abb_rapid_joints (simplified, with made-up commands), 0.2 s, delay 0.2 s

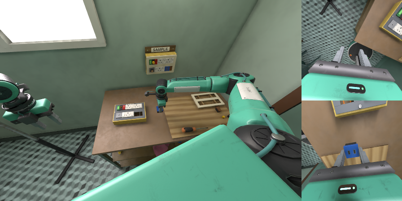R joints 69 56 -89 112 73 -80 -16, 509 -276 117, 0 -1 -100, 96 -29 0, 43. L joints 88 59 -81 119 93 -97 59, 497 277 316, 0 1 -100, -1 -100 -1, 48. Torso joints 705. Base. Head -24 49. Camera 127 -32 713, 60 -27 -75, -41 -91 0
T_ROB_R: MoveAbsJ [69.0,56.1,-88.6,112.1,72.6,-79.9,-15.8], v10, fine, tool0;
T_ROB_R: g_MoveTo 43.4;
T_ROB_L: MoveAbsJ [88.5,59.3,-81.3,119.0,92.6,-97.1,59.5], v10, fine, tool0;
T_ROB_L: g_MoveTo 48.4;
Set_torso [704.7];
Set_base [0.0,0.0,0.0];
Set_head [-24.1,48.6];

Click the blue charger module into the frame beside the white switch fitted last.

T_ROB_R: MoveAbsJ [70.1,42.3,-88.0,105.4,72.4,-83.1,-8.9], v300, fine, tool0;
T_ROB_R: g_MoveTo 33.7;
T_ROB_L: MoveAbsJ [88.5,59.3,-81.3,119.1,92.7,-97.1,59.5], v10, fine, tool0;
Set_head [-24.0,48.7];
